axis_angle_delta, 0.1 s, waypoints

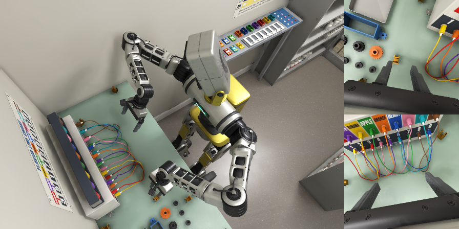R 395 -190 222, 50 0 -87, 0 -100 0, 110. L 459 156 133, 32 4 -95, 12 -99 0, 44. Base. Camera 561 346 1277, -31 -37 -88, -83 56 5

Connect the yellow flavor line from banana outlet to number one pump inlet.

right position: 0.1 0.0 0.0; rotation: 0.23 0.13 -0.97 0.6
left position: -0.8 1.3 -2.9; rotation: -0.11 0.95 0.30 1.1
base: 0.0 0.0 0.0
